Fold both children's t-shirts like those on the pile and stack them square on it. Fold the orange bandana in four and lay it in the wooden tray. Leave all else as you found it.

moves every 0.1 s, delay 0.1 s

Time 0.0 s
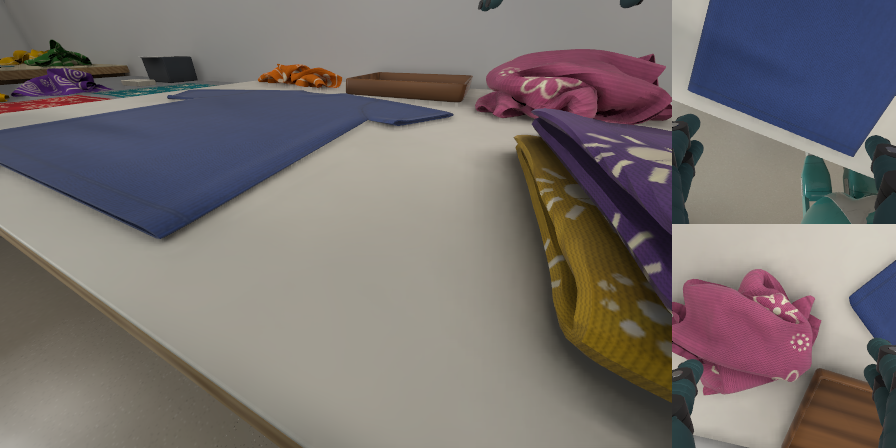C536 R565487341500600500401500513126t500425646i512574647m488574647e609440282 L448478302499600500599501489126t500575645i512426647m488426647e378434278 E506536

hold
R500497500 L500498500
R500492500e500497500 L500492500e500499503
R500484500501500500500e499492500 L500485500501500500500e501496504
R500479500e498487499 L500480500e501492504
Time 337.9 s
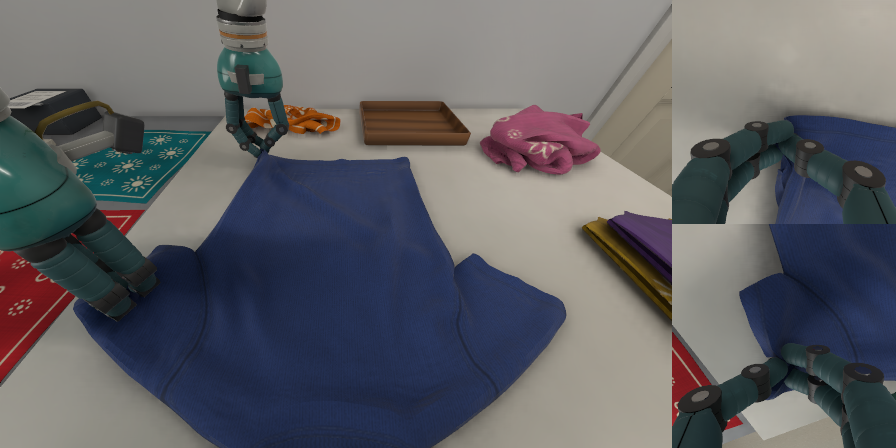C545 R453548277496600500590504457000t500494642i512506645m488507645e529479280 L470552348493600504600507499000t500505643i512499643m488492646e432473288 E500545

R508491500500497505500 L502496500503500503500
R509491500500496505500 L502496500503500503500
R510490500501496506500t500510496 L503497500503500503500
R511490500501495507500 L503497500504500504500
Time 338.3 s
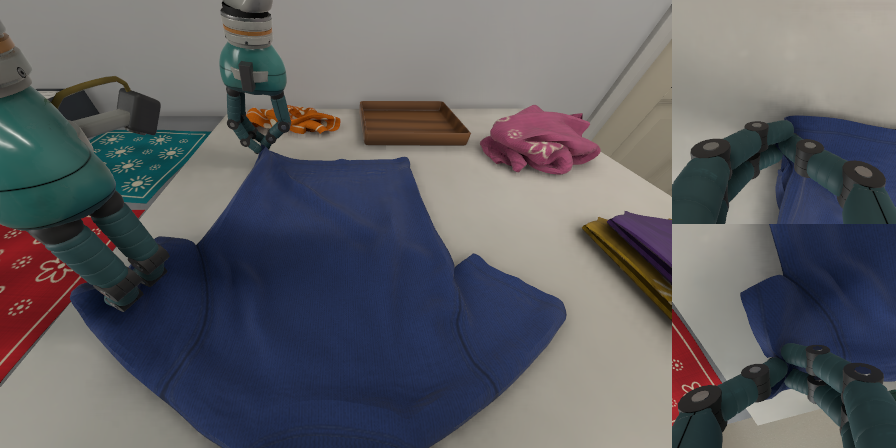C545 R456544277488599500592511462000t500494642i512506645m488507645e537477283 L471550349489599509599511500000t500505643i512499643m488492646e431471288 E500545

R513490500501494508500 L504496500504500505500
R516490500502493509500i500491496m500491496 L505495501504500506500
R519490500503492509500t500510495m500490496 L506495500504500507500
R522490501503491510500 L508495500505500508500
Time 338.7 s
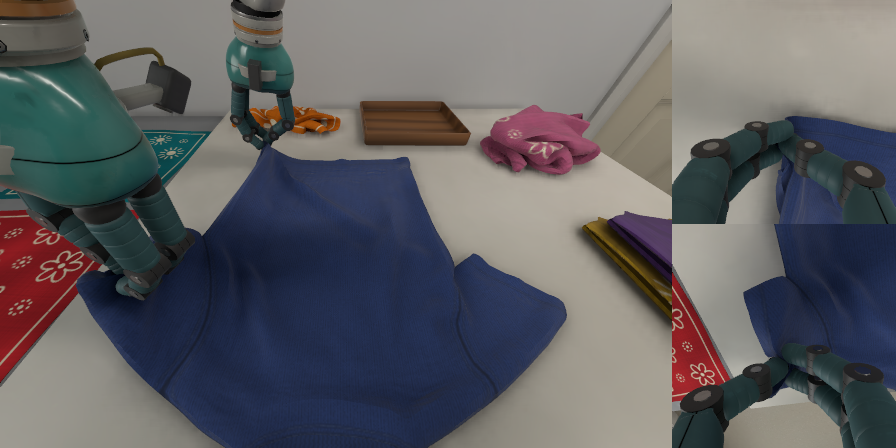C545 R461540277476597501593523471000t500494643i512506645m488507645e549477286 L472548349482597515598518501000t500505643i512499643m488492646e434469288 E500545

R524490500502490510500 L508496500506500508500
R525493500502490510500 L509498499505500508500
R524496500503491511500 L509498500505500508500
R523500500504491511500 L509499500506500508500
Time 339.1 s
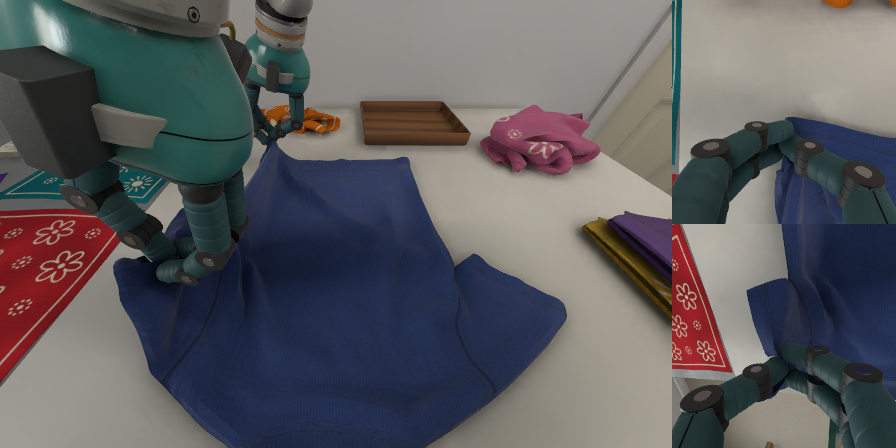C545 R471535277461592501591538486000t500494643i512506645m488507645e568478286 L475546349470593523595530503000t500505643i512499643m488492646e440467289 E500545

R523503500505491510500 L509501500506500509500
R523506500505492510500 L509501500505500509500
R522508500505492511500 L509501500505500508500
R521509500505492511500 L509502499505499508500
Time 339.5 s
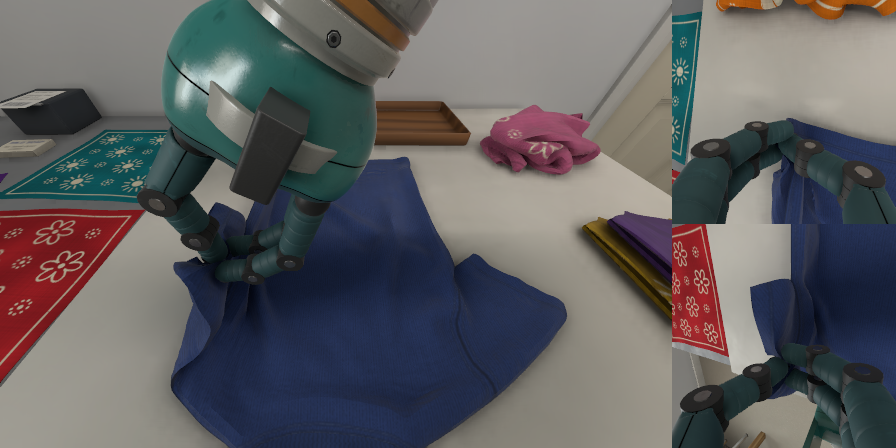C545 R481536277447585501585553501000t500494643i512506645m488507645e587482280 L479546349458586531591542506000t500505643i512499643m488492646e449468288 E500545

R519510500505492510500 L508503499505500508500
R516510500505493509500 L507503500505500508500
R514509500504495508500 L507503501504500507500
R513510500503496507500 L507504499503500505500
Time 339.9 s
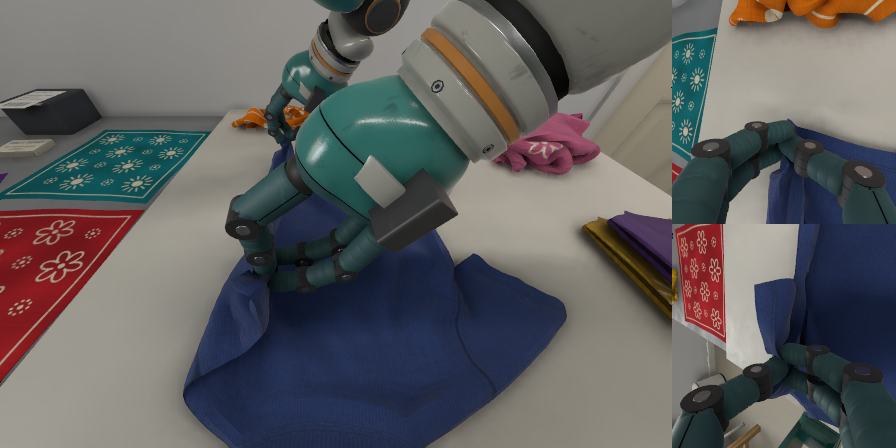C545 R490541277433574501573566517000t500494643i512506645m488507645e604487270 L483548349447576537584553510000t500505643i512499643m488492646e460472286 E500545

R511510500503497506500 L506503500503500505500
R509510501503498506500 L505504500503500504500
R509510500503498506500 L505504500503500504500
R509509500502498505500 L504504500503500504500
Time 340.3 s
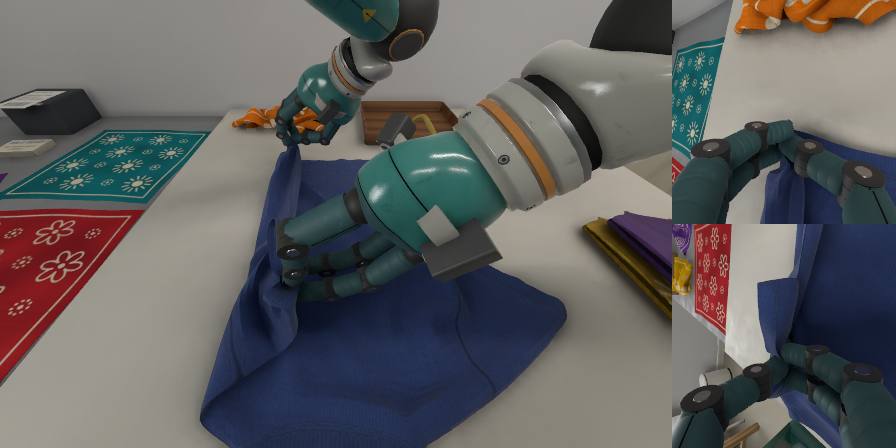C545 R495545277426568501566572523000t500494643i512506645m488507645e610489264 L485549349442571541580558513000t500505643i512499643m488492646e466476284 E500545

R507509500502498505500 L505504499503500504500
R506509501502498504500 L504503499502500503500
R505509500502498504500 L504503500502500503500
R505509500502498504500 L503503501502500503500
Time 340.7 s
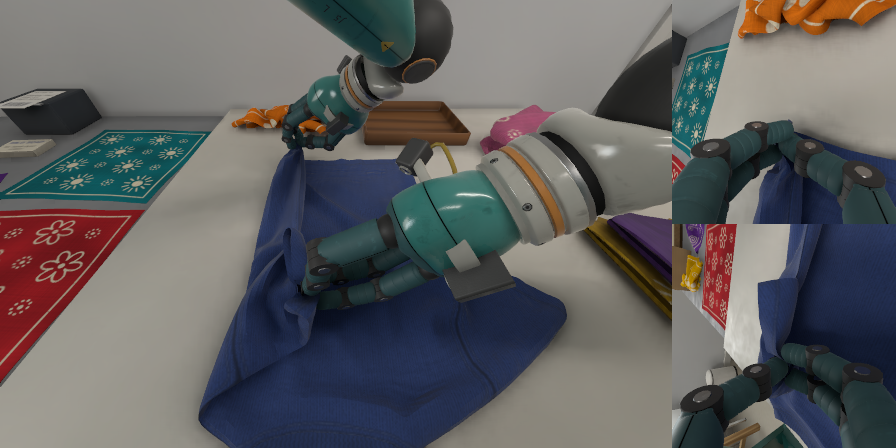C545 R498548277422563501561575527000t500494643i512506645m488507645e613489262 L487551349439567543577561515000t500505643i512499643m488492646e470478282 E500545

R505509500502498504500e502497499 L504504500502500503500
R503505500
hold
hold
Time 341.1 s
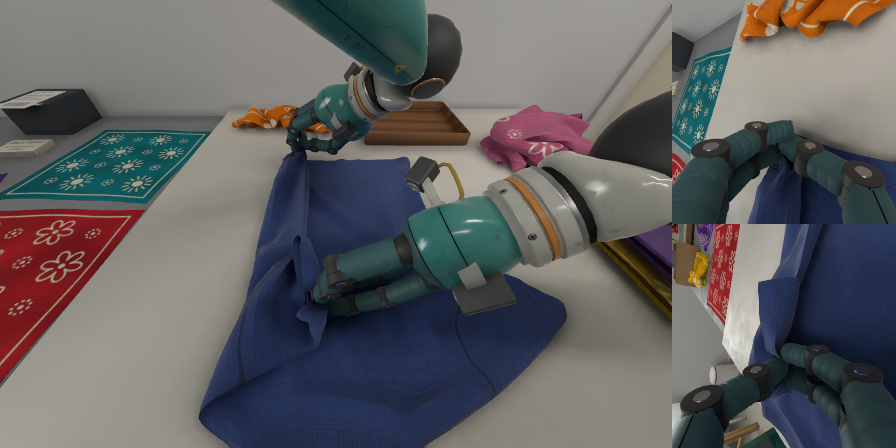C545 R499552277419559501556577531000t500494643i512506645m488507645e614489261 L488552349436563544575564517000t500505643i512499643m488492646e474482279 E500545

hold
hold
R500500500
R502500501 L501500500
R504500502 L502501500
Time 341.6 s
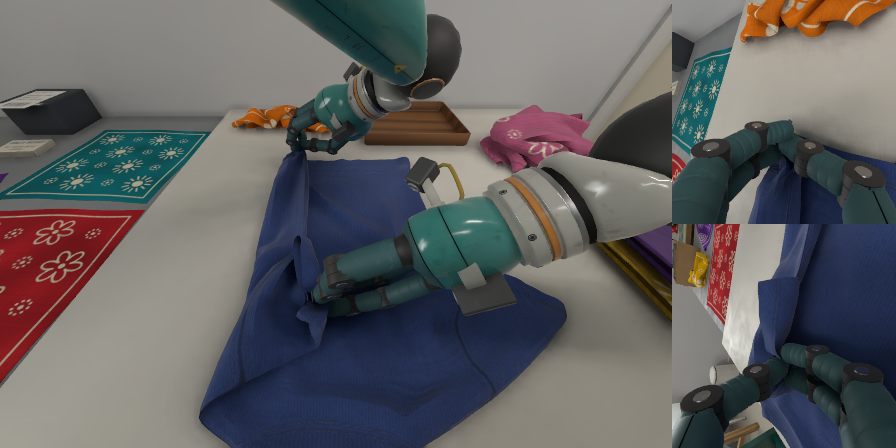C545 R499552277419559500556577531000t500494643i512506645m488507645e614489261 L488552349436563545575564517000t500505643i512499643m488492646e474482279 E500545

R506501502 L503501500501501500500
R507501502 L504501500
R507500502 L503501500
R507500502 L503502500501500500500
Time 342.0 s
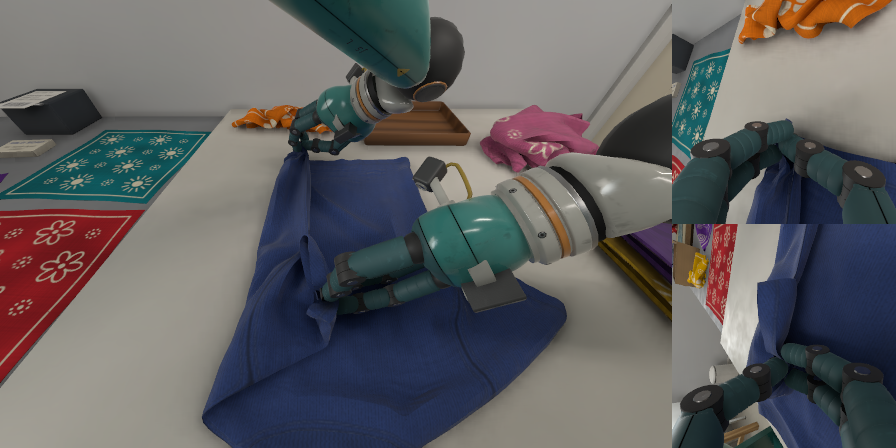C545 R502552278419559500556577531000t500494643i512506645m488507645e615487260 L489552349437563546575564517000t500505643i512499643m488492646e475483278 E500545

R507501501 L503501500
R505501501 L503501500
hold
R501500501
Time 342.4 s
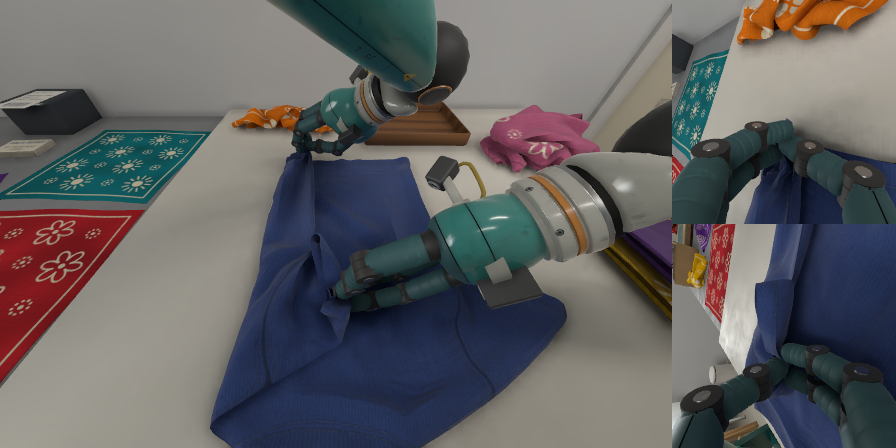C545 R505552279419559500556577531000t500494643i512506645m488507645e617487259 L490553349437562546575564518000t500505643i512499643m488492646e477484277 E500545

hold
R500500500
hold
hold
R500499500t500506497i500494497m500494497 Lt500493497i500501499m500509496
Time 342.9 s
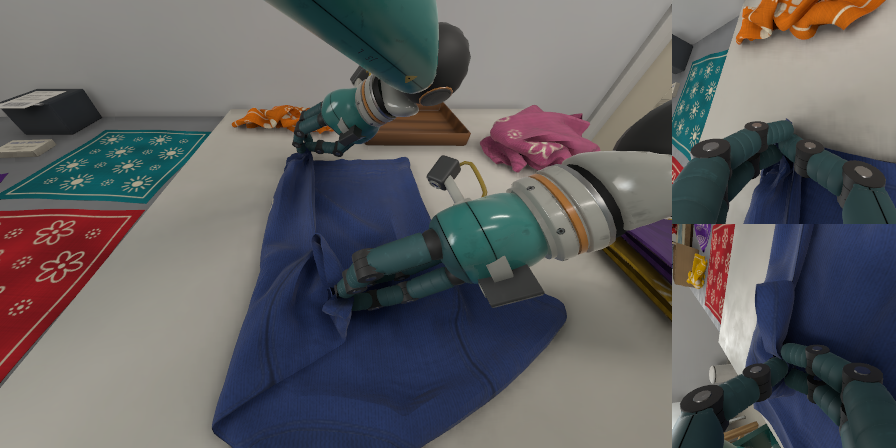C545 R505552279419559500556577531000t500494643i512506645m488507645e617487259 L490553349437562546575564517000t500505643i512499643m488492646e477484277 E500545

Rt500498501i500502500m500501500 L500500500500501499500t500502501i500494502m500501499
R501499500t500493502i500506501m500505501 L501499500500501498500t500508502i500489503m500496500
R502499500t500490503i500508502m500507502 L502499500501500498500t500509502i500490503m500496500
R502499500t500489502i500509501m500508501 L502499500501500498500t500512502i500491502m500493500
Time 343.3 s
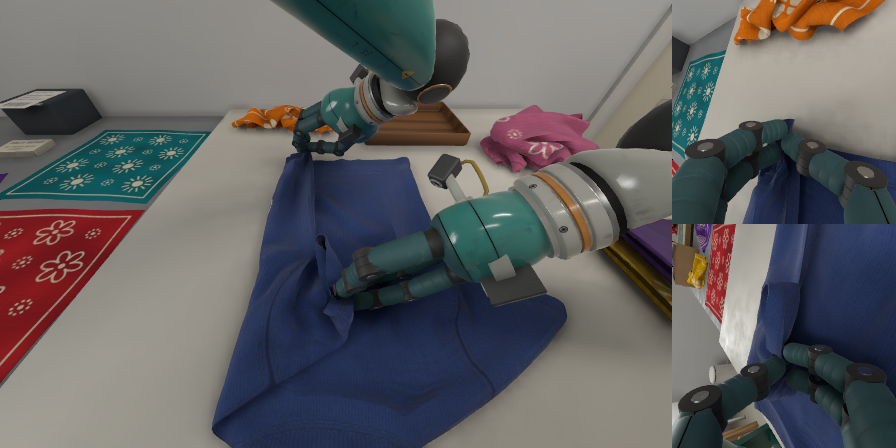C545 R505552279419559500556577531005t500489645i512510646m488511646e617486258 L491553349438563547577562517003t500510645i512491646m488489646e475483278 E500545

R502499500t500494501i500506501 L502499500500501498500t500506501m500496500
R503499500t500496500i500505500m500505500 L502499500t500505500i500495500m500495500
R503500500t500497500i500504500m500504500 L503500500500501499500t500503500i500495500m500496500
R503500500t500496500i500504500m500504500 L503500500500501498500t500503500i500495500m500496500
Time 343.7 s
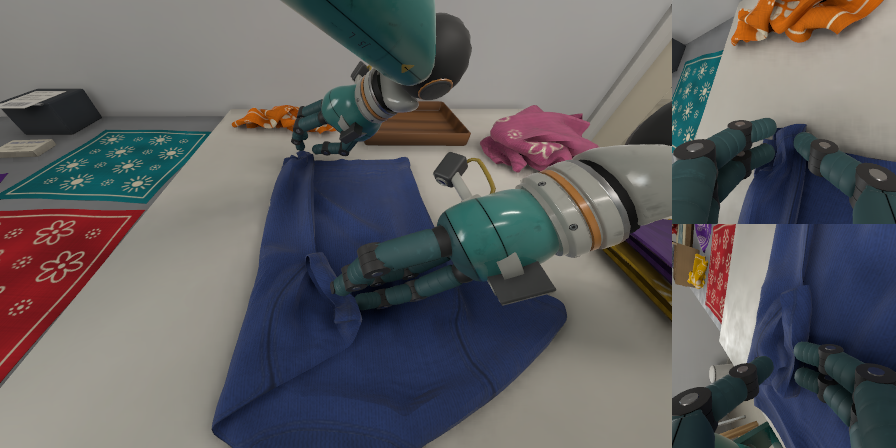C545 R506551279419559500556577531017t500482646i512517647m488517647e618486258 L492552349440564548578560517015t500517645i512485647m488485646e474481279 E500545

R503500500 L503499500500500498500t500503500m500497500
R504500499500501498500 L504499500500501496500
R505500500499501495500t500499500i500501500m500501500e499487506 L505499500500502494500
R506499501499501494500e498485507 L505498500499501493500
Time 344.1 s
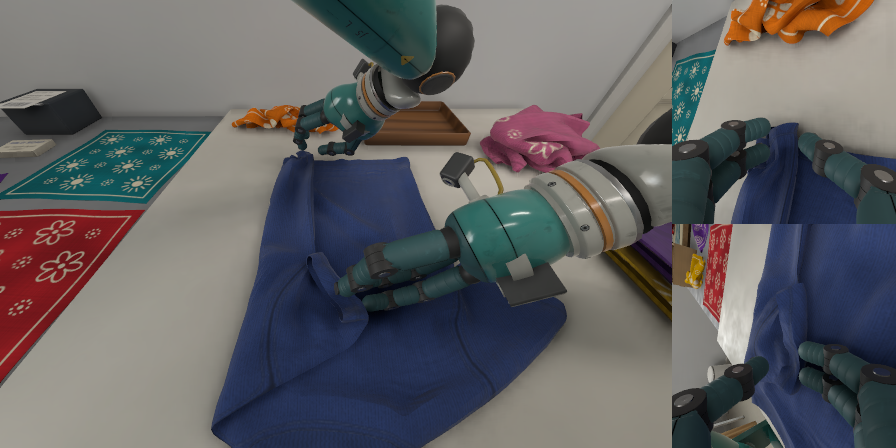C545 R508551279421562501559575530024t500479646i512520647m488520647e619483258 L494552349445568549582555515023t500521645i512481647m488481646e471478281 E500545

R507500500499501494500e500488504 L507499499499501493500i500499500m500499500
R508500499499501494500 L508499499499502493500
R509500500499501494500 L507499499499502492500
R510500500498501494500 L505499498499502492500
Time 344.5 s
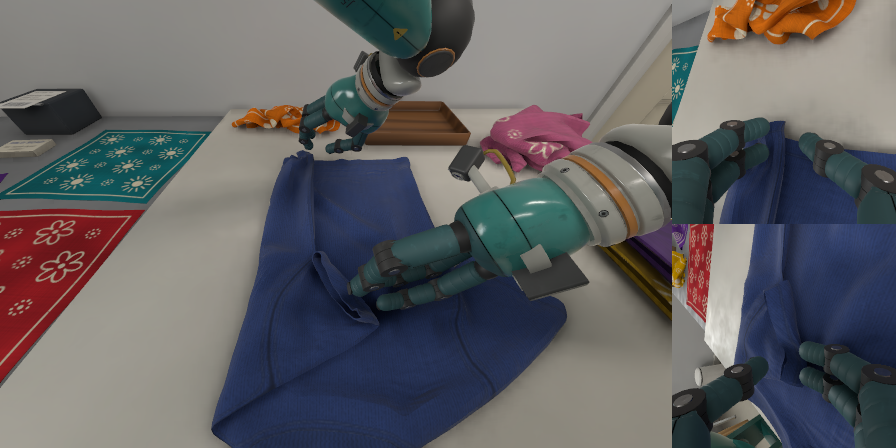C545 R511551279426568501565571528024t500479646i512520647m488520647e619480259 L497551348453573549587547513023t500521645i512480647m488480646e469476283 E500545

R510500500498501494500 L502498498498502493500
R510500500499501494500 L500495498496501492500
R510499500499501493500 L497493498494501492500t500501500
R510496501499501492500 L495491497494501492500
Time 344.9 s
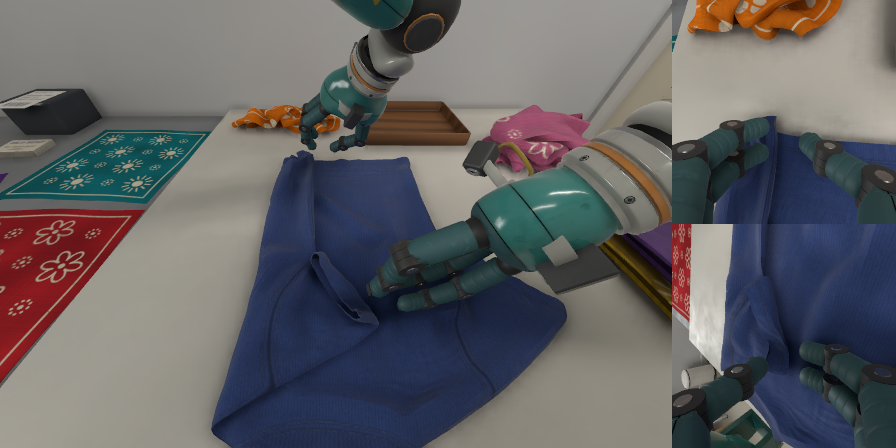C545 R516552279433574501572565525024t500479646i512520647m488520647e620476259 L498550347463581547592537509024t500521645i512480647m488480646e462472285 E500545

R511494503499502492500 L494490495494500492500
R512492503499502492500 L493488494493500491500
R513489504499502492500 L493486493493501491500
R513487505498502492500 L493485493494501492500
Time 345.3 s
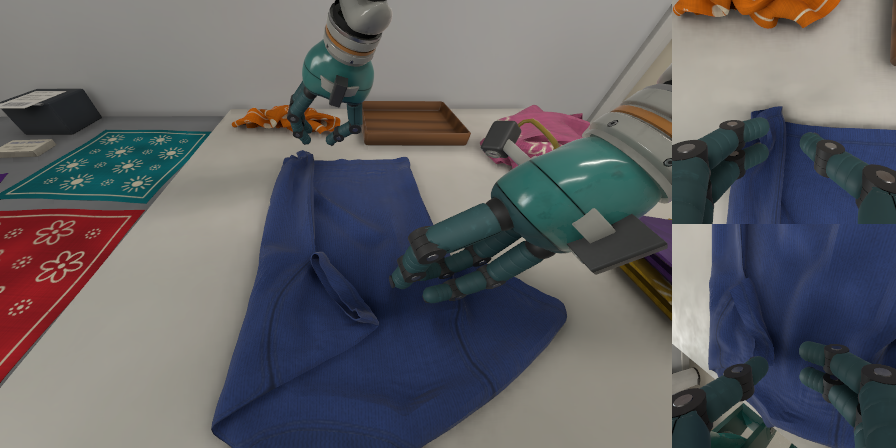C545 R521549280442582501580556522024t500479646i512520647m488520647e620472259 L496545345475589539597525505024t500522645i512480647m488480646e451466288 E500545

R512486506498502492500 L493486492494501492500
R512486507499502492500 L494488491493501492500
R512486508499502492500e498482502 L495489491493500492500
R511487508498502492500e497483503 L497491491494499493500
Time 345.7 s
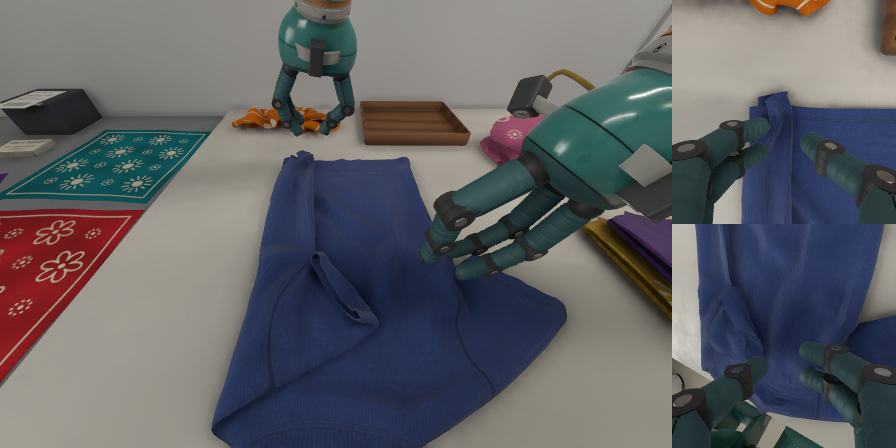C545 R527542282453588501587546518024t500479646i512520647m488520647e621465259 L493539341487594530599514501024t500522645i512480647m488480646e439461289 E500545

R510488509498502492500e496486504 L499493490496499495500
R508490509499502492500 L502495488497497497500
R506492509499502493500 L503495487497496498500
R505494510500502494500 L505494485497496498500
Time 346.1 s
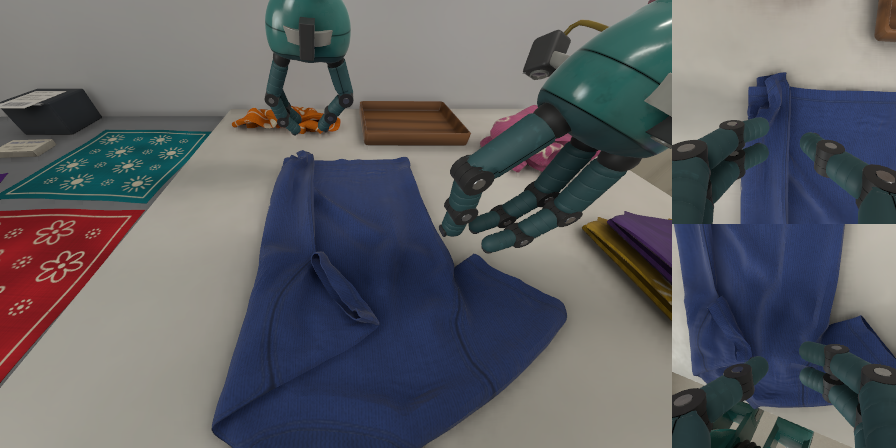C545 R532537286464593500592536514024t500479646i512520647m488520647e619458261 L493536336492597524600507504024t500522645i512480647m488480646e434460288 E500545

R504495512500502495500 L506494483497496498500
R504496514500502496500 L507495482497496498500
R504496516501502496500 L508496481497496498500
R503496518501501495500 L509496480498496498500
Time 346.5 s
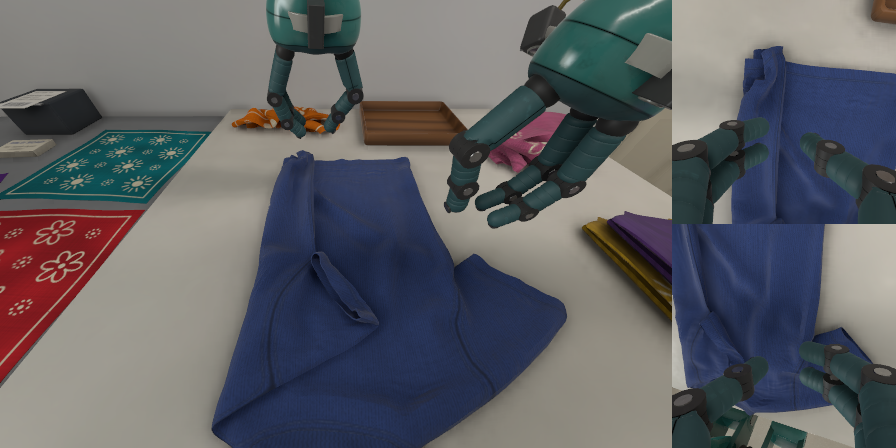C545 R534535292470595501595529511024t500479646i512520647m488520647e617456263 L496533328494598519599504510024t500522645i512480647m488480646e432458288 E500545

R503496519500501495500 L510495480498496498500
R503496521500502496500 L511496480497496498500
R503497522501502496500 L512496479497496497500
R503497523501502496500 L513497479497497497500
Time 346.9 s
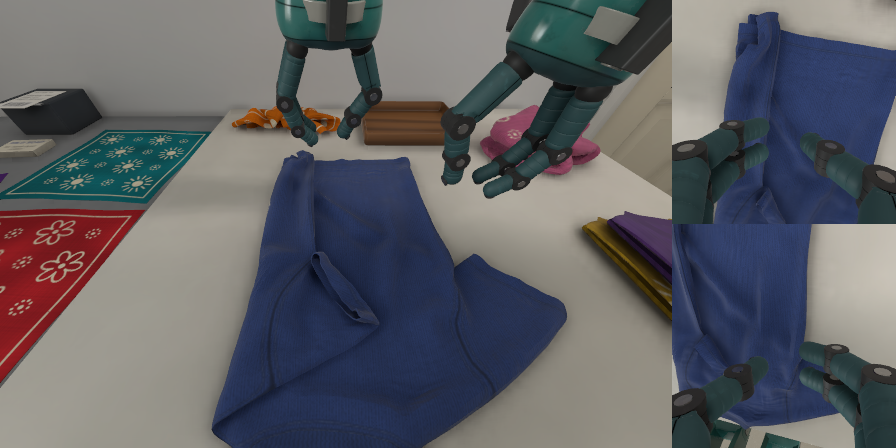C545 R536534301477597502597523509024t500479646i512520647m488520647e613455266 L500531319496599516599502515024t500522645i512480647m488480646e433457288 E500545

R502497523501502496500 L512497480497497498500
R502497523501502496500e487495510 L513498480497496498500
R501498523501502495500 L513498481498496498500
R501498522501502495500 L513499483498496498500
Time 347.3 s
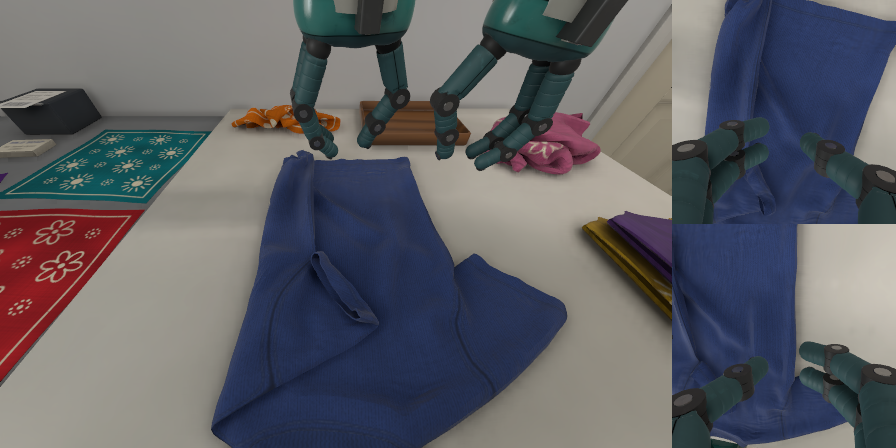C545 R537532311483598504598517506024t500479646i512520647m488520647e608454270 L506530310499599511598499521024t500522645i512480647m488480646e434456288 E500545

R501498522501501496500 L513499484497496498500
R501499521501501496500 L514500485498497498500
R500500519501502496500 L514501485498497499500
R499500517501502497500 L515502485498497499500
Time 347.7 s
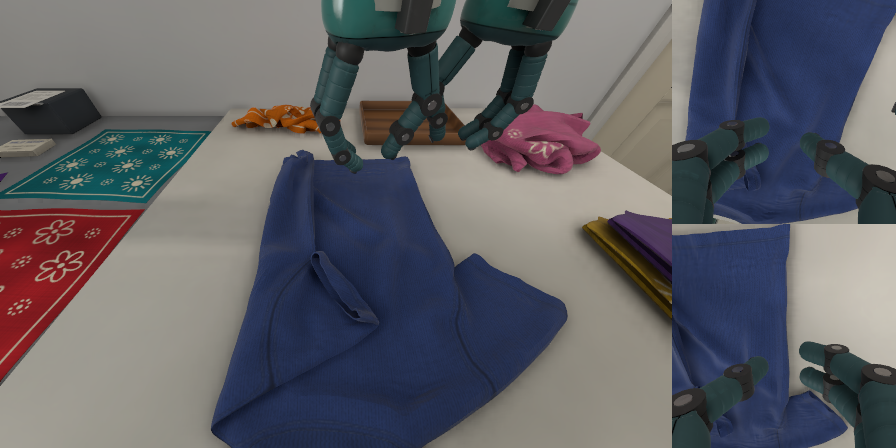C545 R537532320490599505599510504024t500479646i512520647m488520647e602453275 L511529303501600509596497526024t500522645i512480647m488480646e437457289 E500545

R499501516501501498500 L516503486499497499500
R500502516 L518504486499497499500e515500499
R499503516501501499500t500501500i500499500m500499500 L518505487499496499500
R498504516501501498500 L519506487498496498500
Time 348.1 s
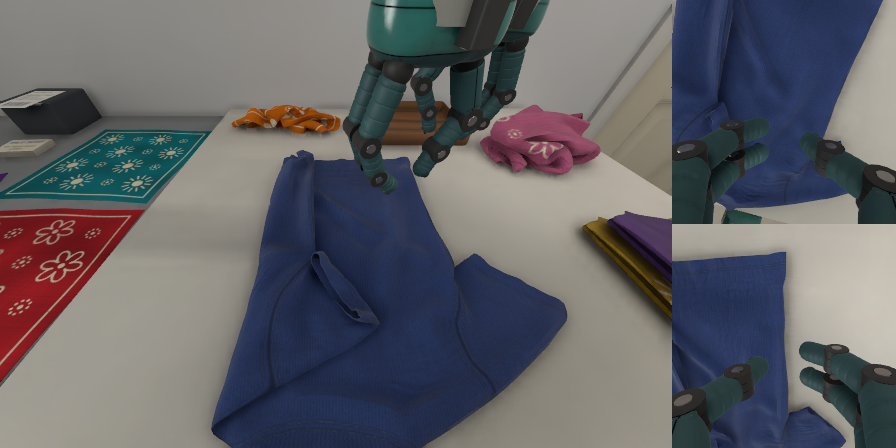C545 R537532329493600506600507502024t500479646i512520647m488520647e596455278 L520531296502600506595496532024t500522645i512480647m488480646e445458288 E500545

R498507515 L520508487498497498500
R498506515501500499500 L521508488499497499500
R498506515501501499500 L522508488499497499500
R497508514501501498500 L523509488499497498500
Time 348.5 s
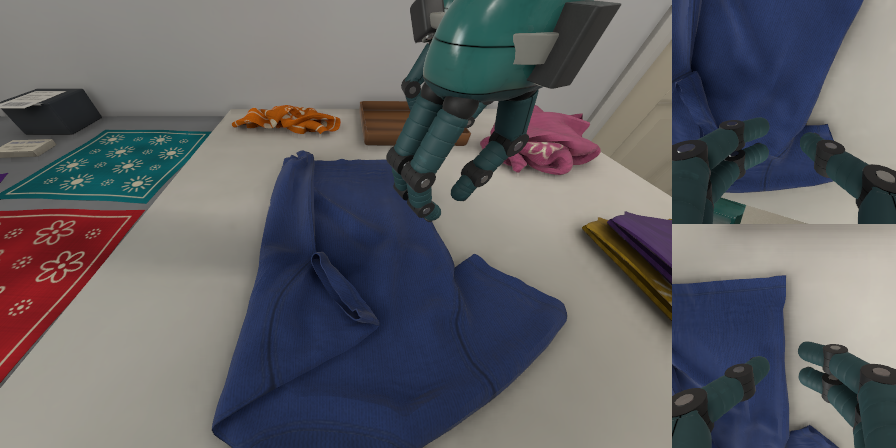C545 R536535335495600507600505501023t500480646i512519647m488519647e591458281 L529535290503600504593496537024t500522645i512480647m488480646e453461288 E500545

R496509514 L523510488499497498500
R496509514501501499500 L523511489499497499500
R496509513501501499500 L524511490499497499500
R496510513501500498500 L525512490499497499500
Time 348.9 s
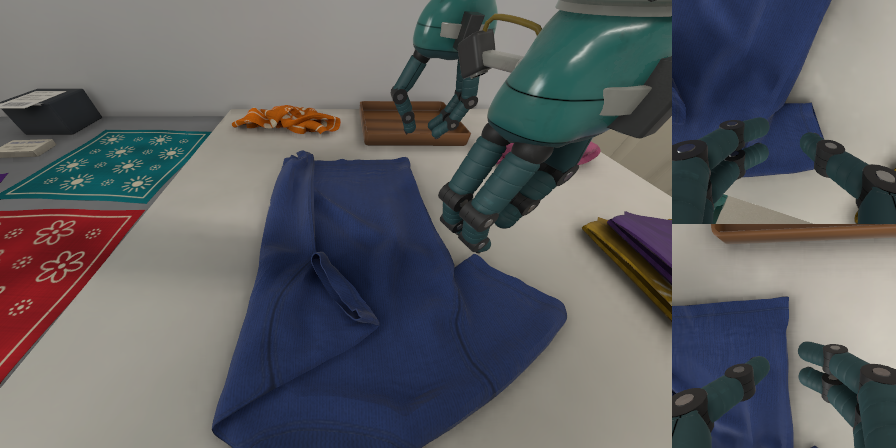C545 R535539341497600508600503500023t500480646i512519647m488519647e584461283 L539540284505600502591495541024t500522645i512480647m488480646e463465285 E500545

R495511513501500498500 L526513490499497498500
R495512512501501499500 L527513490499496498500
R495511511501501499500 L525512491499497499500
R497507507 L515508494
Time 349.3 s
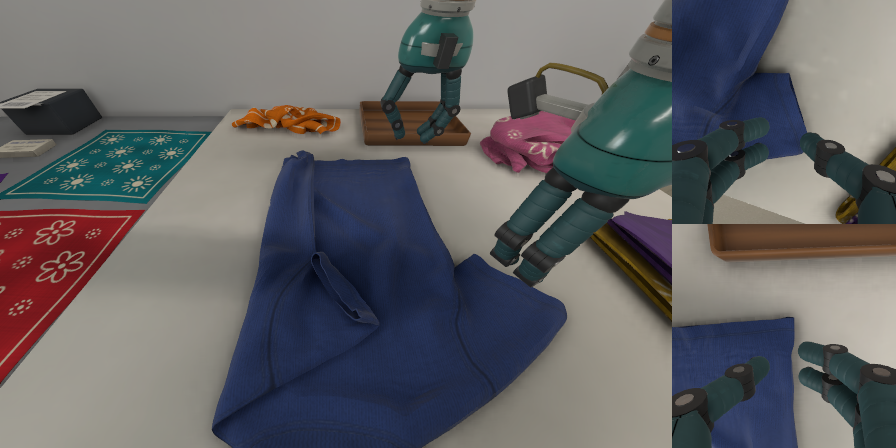C545 R533544346499600509600501499023t500480646i512519647m488519647e579464285 L550545280506600500589494546024t500522645i512480647m488480646e471469282 E500545

hold
hold
hold
R498508500497500499500 L499507500499498502500t500499500
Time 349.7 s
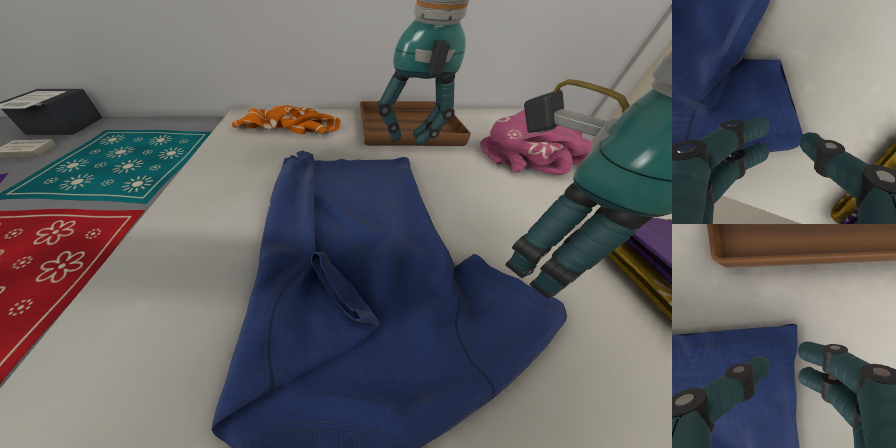C545 R533545347500600509600500499023t500480646i512519647m488519647e577466286 L552546279507600500589494546024t500522645i512480647m488480646e475471281 E500545

R495515501495500497500 L499513499499497505500
R493519500494500497500 L498516498499498507500
R495517501495500497500 L498514499499498506500
R497511500 L499509499
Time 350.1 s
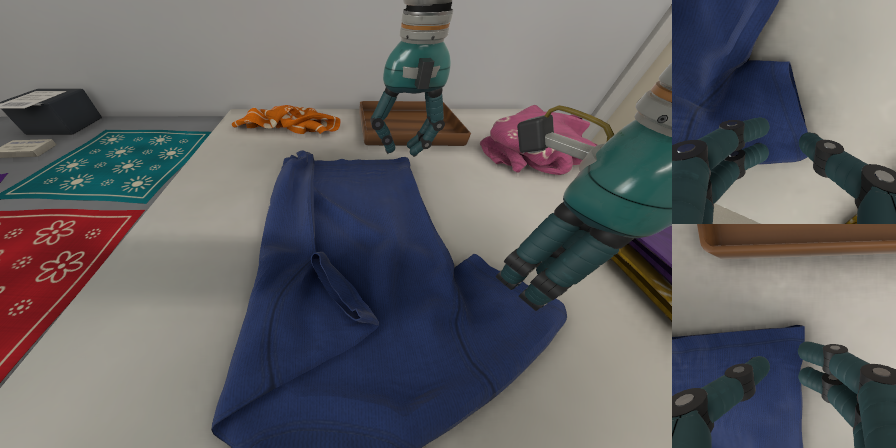C545 R531551347503600501600497499023t500480646i512519647m488519647e569470286 L551551279499600499587502549024t500521645i512480647m488480646e478473278 E500545

L499503499500500501500
hold
hold
R500503500 L500503500
